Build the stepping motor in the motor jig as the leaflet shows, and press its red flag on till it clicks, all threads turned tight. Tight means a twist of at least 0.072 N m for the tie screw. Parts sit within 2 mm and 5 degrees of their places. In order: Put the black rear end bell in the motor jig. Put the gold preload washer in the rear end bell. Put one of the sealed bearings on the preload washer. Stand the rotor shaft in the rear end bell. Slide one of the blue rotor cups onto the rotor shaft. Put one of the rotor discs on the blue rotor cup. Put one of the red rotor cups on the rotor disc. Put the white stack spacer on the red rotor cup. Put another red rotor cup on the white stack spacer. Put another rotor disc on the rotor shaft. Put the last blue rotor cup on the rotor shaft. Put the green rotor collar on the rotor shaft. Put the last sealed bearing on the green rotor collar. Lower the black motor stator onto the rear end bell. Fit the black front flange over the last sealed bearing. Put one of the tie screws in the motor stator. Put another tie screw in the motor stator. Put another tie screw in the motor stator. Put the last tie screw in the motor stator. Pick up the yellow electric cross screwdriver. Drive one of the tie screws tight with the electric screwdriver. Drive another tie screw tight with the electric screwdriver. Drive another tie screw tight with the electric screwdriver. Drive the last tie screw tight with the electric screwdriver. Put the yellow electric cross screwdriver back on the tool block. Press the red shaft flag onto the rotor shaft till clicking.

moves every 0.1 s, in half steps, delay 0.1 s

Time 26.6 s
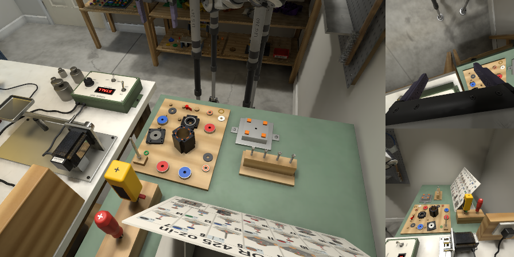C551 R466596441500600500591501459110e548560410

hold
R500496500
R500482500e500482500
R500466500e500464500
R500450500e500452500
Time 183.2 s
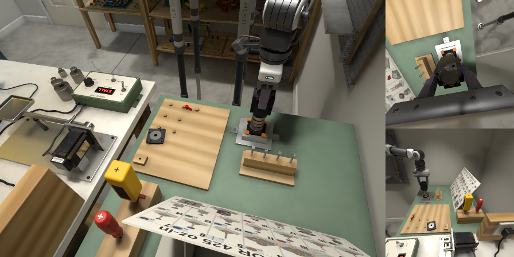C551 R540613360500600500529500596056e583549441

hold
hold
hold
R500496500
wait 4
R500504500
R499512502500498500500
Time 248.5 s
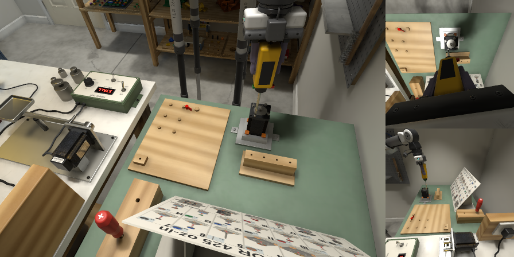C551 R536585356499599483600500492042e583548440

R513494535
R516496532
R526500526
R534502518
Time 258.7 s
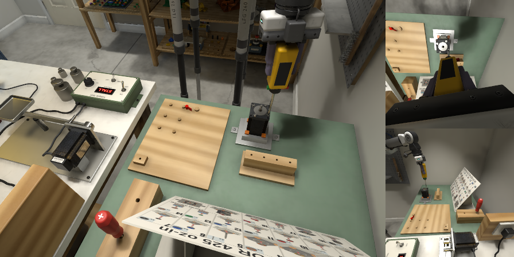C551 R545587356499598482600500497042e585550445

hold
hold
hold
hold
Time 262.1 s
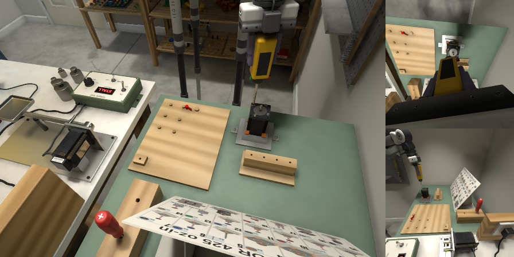C551 R535586365501599483600499501042e586548448

hold
hold
hold
hold
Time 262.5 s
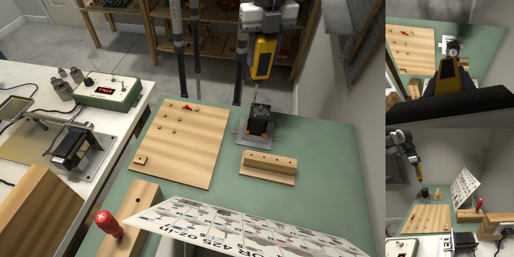C551 R536586365501599483600500501042e586548448

hold
hold
hold
hold
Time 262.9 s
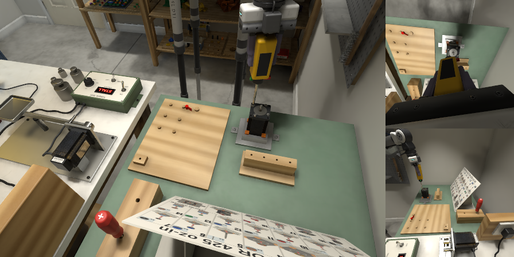C551 R536586365500599483600500501042e586548448

hold
hold
hold
hold
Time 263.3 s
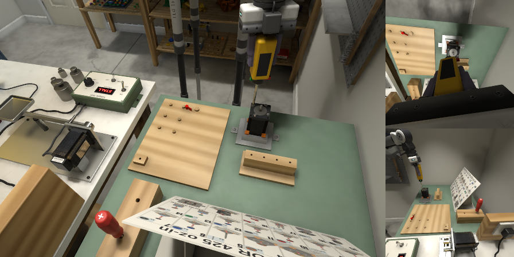C551 R536587365500599483600500501042e586548448

hold
hold
hold
hold
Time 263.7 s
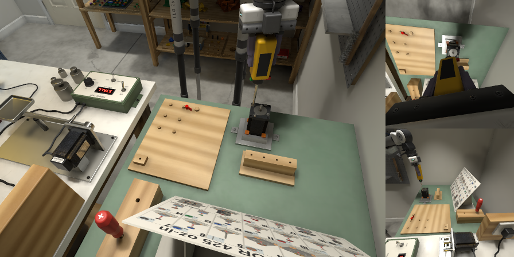C551 R536587365500599483600500501042e586548448

R499508498
hold
hold
hold
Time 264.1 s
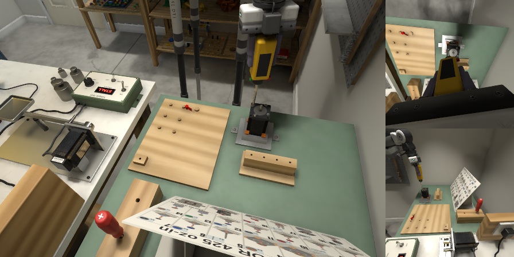C551 R536587364501599483600500501042e586548447

R500510500
hold
hold
R499512498
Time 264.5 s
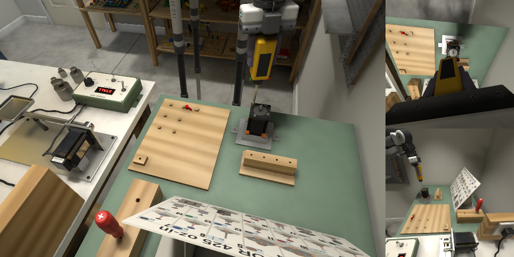C551 R536587365500598483600500501042e586548448

hold
hold
hold
hold
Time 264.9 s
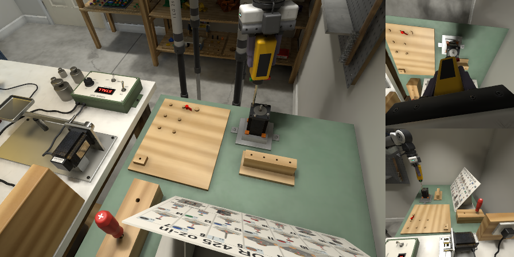C551 R536587365501598483600500503042e586548448

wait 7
R499514498
hold
hold
hold
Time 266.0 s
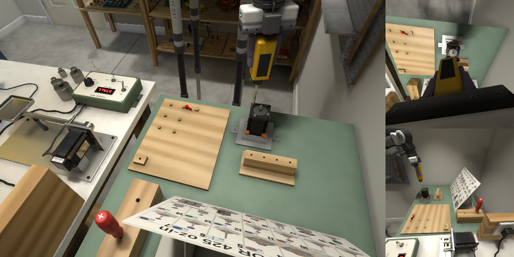C551 R536587365501599483600500502042e586548448

R499510498500500500500
R499508498500498500500
R501504498499496502500
R500500500499494502500
R500492500
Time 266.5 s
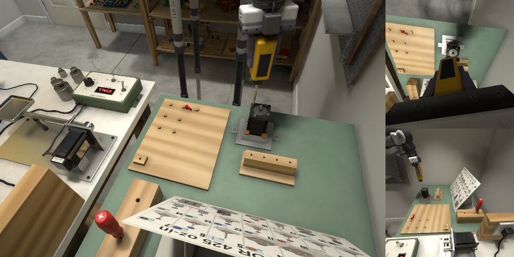C551 R536587364501599483600500504042e586548447

R497480497
R483470487500502500500
R466470473498504499500e480474463
R443480454498508499500e468474438
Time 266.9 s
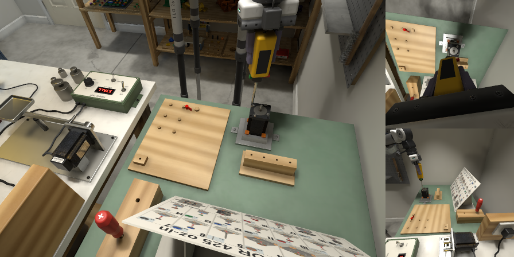C551 R533583363501599483600500505042e585546446

R426488439500510500500e459478421
R414494431500512500500
R413498428498512499500
R412502430498512501500
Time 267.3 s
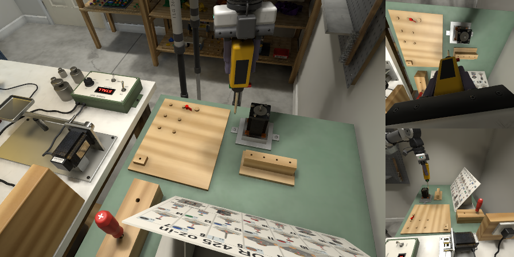C551 R518581350500599483600500498042e577542431

R412504430499512502500
R413506428500514500500
R413510428498514499500
R413510428498512499500
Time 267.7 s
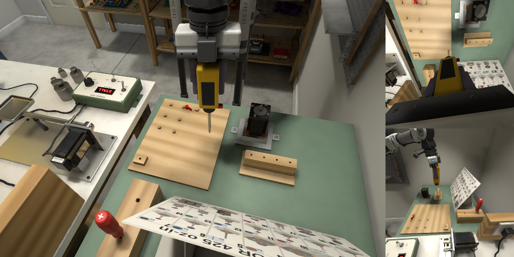C551 R500583336498599484599500488042e564542413

R413512428498512501500
R413514428498512499500
R414516431498512499500
R414516431498512499500
